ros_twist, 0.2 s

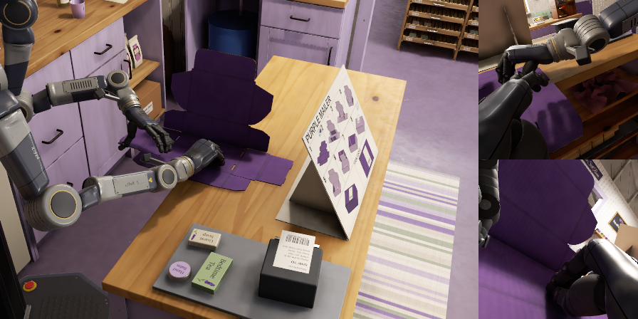R 585 24 912, 49 49 -72, 52 50 69, 0, tips 12 49 121, 21 49 125, 3 53 126, -13 46 122, -27 49 109. L 381 70 914, -7 -54 -84, -76 58 -31, 96, tips 15 36 106, 21 -130 107, 4 -130 108, -13 -131 104, -30 -124 85. Base. Camera 458 -1202 1810, 13 80 -59, 99 -14 4

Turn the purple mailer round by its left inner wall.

right_twist: {linear: {x: 0.000, y: 0.000, z: 0.000}, angular: {x: 0.00, y: 0.00, z: 0.00}}
right_gripper: {position: 0.000}
right_thumb: {thumb_x: 0.000, thumb_y: 0.000, thumb_z: 0.000}
right_index: {index_x: 0.000, index_y: 0.000, index_z: 0.000}
right_middle: {middle_x: 0.000, middle_y: 0.000, middle_z: 0.000}
right_ring: {ring_x: 0.000, ring_y: 0.000, ring_z: 0.000}
right_little: {little_x: 0.000, little_y: 0.000, little_z: 0.000}
left_twist: {linear: {x: 0.001, y: 0.001, z: -0.010}, angular: {x: 0.00, y: 0.00, z: 0.00}}
left_gripper: {position: 0.096}
left_thumb: {thumb_x: 0.000, thumb_y: 0.000, thumb_z: 0.000}
left_index: {index_x: 0.000, index_y: 0.000, index_z: 0.000}
left_middle: {middle_x: 0.000, middle_y: 0.000, middle_z: 0.000}
left_ring: {ring_x: 0.000, ring_y: 0.000, ring_z: 0.000}
left_little: {little_x: 0.000, little_y: 0.000, little_z: 0.000}
cmd_vel: {linear: {x: 0.000, y: 0.000}, angular: {z: 0.00}}
